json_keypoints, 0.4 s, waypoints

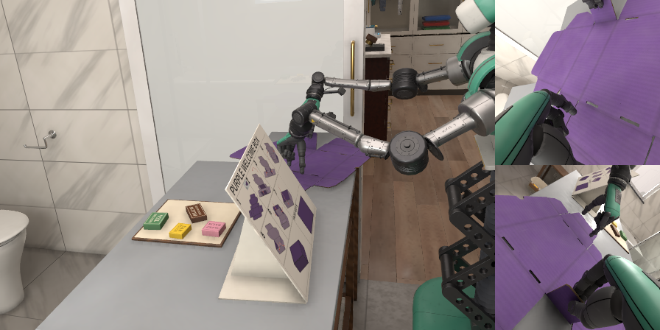R 643 -159 59, 11 14 -98, 2 99 14, 0, tips 14 40 124, 19 54 125, 4 50 124, -10 43 56, -22 42 51. L 636 134 48, -1 10 -99, -63 77 9, 55, tips 15 1 124, 15 -94 125, 6 -44 74, -10 -40 67, -21 -39 60. Base. Camera 299 1531 645, 32 -87 -38, -95 -31 -8
{"right": {"points": [629.4, -175.8, 176.9, 642.4, -168.9, 57.4, 642.9, -149.2, 60.3], "thumb": [13.9, 40.1, 123.9], "index": [19.0, 54.0, 125.2], "middle": [4.5, 49.8, 124.3], "ring": [-10.2, 43.1, 56.0], "little": [-21.9, 41.8, 50.7]}, "left": {"points": [637.4, 121.7, 166.9, 612.6, 163.0, 50.8, 659.9, 105.4, 44.3], "thumb": [15.1, 0.8, 124.1], "index": [15.2, -94.4, 125.1], "middle": [6.2, -43.7, 74.3], "ring": [-9.9, -40.2, 66.5], "little": [-21.0, -39.0, 59.8]}, "base": [0.0, 0.0, 0.000]}

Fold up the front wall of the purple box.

{"right": {"points": [629.4, -175.8, 177.0, 642.4, -168.9, 57.5, 642.9, -149.1, 60.4], "thumb": [12.2, 68.2, 110.7], "index": [20.0, 38.6, 117.9], "middle": [4.8, 37.6, 117.1], "ring": [-10.6, 42.5, 55.8], "little": [-21.2, 41.0, 51.2]}, "left": {"points": [666.9, 143.3, 168.0, 632.2, 176.3, 51.8, 694.2, 135.5, 45.6], "thumb": [14.8, 1.5, 124.1], "index": [14.9, -93.7, 125.0], "middle": [6.5, -43.7, 74.6], "ring": [-10.0, -41.0, 66.0], "little": [-21.0, -38.6, 60.0]}, "base": [0.1, 0.0, 0.000]}
